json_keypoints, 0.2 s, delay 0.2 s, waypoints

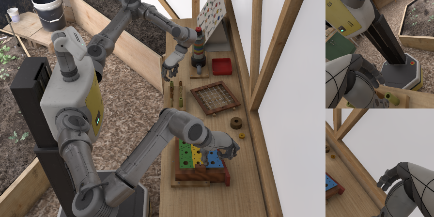R 612 -383 343, 0 0 -100, 94 34 0, 66, tips 12 10 134, 25 92 135, 7 92 135, -11 43 71. L 441 341 119, 0 0 -100, 76 65 0, 32, tips 15 -27 134, 25 -75 135, 7 -75 135, -11 -43 71. Base. Camera 517 -1117 1268, -7 73 -69, 100 3 -7
{"right": {"points": [612.5, -383.3, 462.5, 572.1, -397.6, 342.6, 652.4, -368.1, 342.5], "thumb": [12.0, 10.1, 133.8], "index": [25.2, 91.8, 135.4], "middle": [6.7, 91.8, 135.0], "ring": [-10.9, 43.5, 71.1]}, "left": {"points": [441.1, 340.5, 239.4, 460.6, 357.5, 119.4, 421.4, 323.9, 119.4], "thumb": [14.7, -26.8, 134.0], "index": [25.5, -74.6, 135.2], "middle": [6.7, -74.7, 135.3], "ring": [-10.9, -43.4, 71.5]}, "base": [0.0, 0.0, 0.000]}

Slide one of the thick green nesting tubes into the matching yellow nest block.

{"right": {"points": [612.9, -383.7, 462.5, 571.6, -398.2, 342.8, 652.1, -368.5, 342.2], "thumb": [11.6, 8.8, 134.1], "index": [26.1, 91.3, 135.5], "middle": [6.7, 92.0, 135.0], "ring": [-10.9, 43.6, 70.8]}, "left": {"points": [441.2, 338.6, 203.4, 460.8, 355.6, 83.4, 421.3, 321.8, 83.4], "thumb": [14.2, -26.7, 134.0], "index": [25.2, -74.9, 135.8], "middle": [6.7, -74.9, 135.3], "ring": [-10.9, -43.4, 72.0]}, "base": [0.1, -0.1, 0.000]}
